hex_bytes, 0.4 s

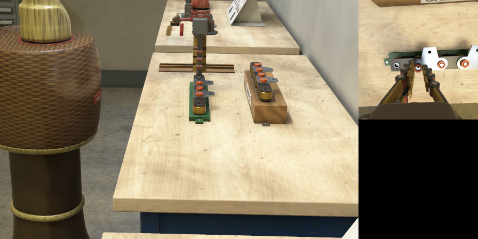R 76 530 1996, 0 100 1, -3 1 -100, 20. Base. Camera 623, 0 34 94, 100 -1 0

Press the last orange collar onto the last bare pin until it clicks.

812808850800800800EE9800800800
